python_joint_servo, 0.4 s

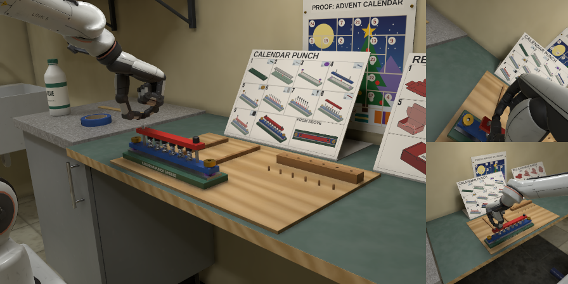R joints -28 -12 117 -40 48 31, 534 195 983, 6 0 -100, 100 -1 6, 2, tips 25 49 154, 26 81 156, 9 64 89, -14 60 80, -31 59 73. Torso joints 363. Base. Camera -57 -750 1229, 63 72 -28, 74 -67 -5
arm.servo_j([-0.490, -0.210, 2.049, -0.703, 0.842, 0.546])
arm.gripper.move(0.002)
arm.move_thumb(0.025, 0.049, 0.154)
arm.move_index(0.026, 0.081, 0.156)
arm.move_middle(0.009, 0.064, 0.089)
arm.move_ring(-0.014, 0.060, 0.080)
arm.move_little(-0.031, 0.059, 0.073)
torso.move(0.363)
base.move(0.000, 0.000, 0.000)

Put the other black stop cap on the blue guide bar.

arm.servo_j([-0.490, -0.204, 2.065, -0.695, 0.832, 0.550])
arm.gripper.move(0.000)
arm.move_thumb(0.026, 0.057, 0.151)
arm.move_index(0.027, 0.074, 0.153)
arm.move_ring(-0.014, 0.060, 0.079)
arm.move_little(-0.030, 0.059, 0.072)
